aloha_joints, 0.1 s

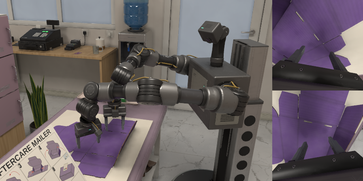R joints 109 -10 -114 65 -71 28 73, 570 32 63, 0 2 -100, -100 -5 0, 71. L joints 103 8 -121 46 -63 39 65, 698 152 56, 4 -27 -96, 94 32 -5, 83. Torso joints 495. Base. Camera 629 1265 736, -13 -93 -36, -99 13 1
[1.798, 0.144, -2.112, 0.810, -1.099, 0.686, 1.141, 0.75, 1.895, -0.178, -1.985, 1.142, -1.247, 0.485, 1.283, 0.64, 0.495, 0.000, 0.000, 0.000]

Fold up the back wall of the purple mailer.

[1.779, 0.148, -2.063, 0.773, -1.124, 0.620, 1.268, 0.78, 1.853, -0.162, -1.952, 1.157, -1.255, 0.419, 1.466, 0.68, 0.495, 0.000, 0.000, 0.000]
